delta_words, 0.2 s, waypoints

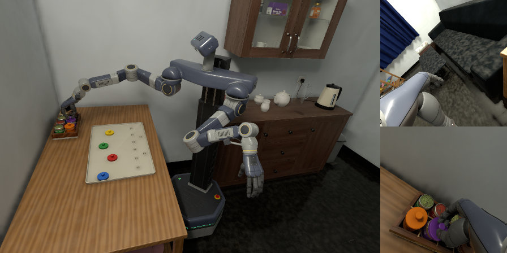R -705 715 1228, 1 100 -1, -97 1 -24, 9, tips 16 34 124, 23 57 125, 7 58 125, -10 43 56, -22 42 51. L 298 671 685, 0 100 0, -18 0 98, 96, tips 15 12 123, 21 -106 124, 4 -106 125, -13 -107 122, -28 -104 102. Base. Camera 817, 4 50 86, 100 -9 0

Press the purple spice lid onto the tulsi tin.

R right 0 tipaway 0 close 9t501516495i498492497m499493497r500500500l500500500 L right 0 B500500500
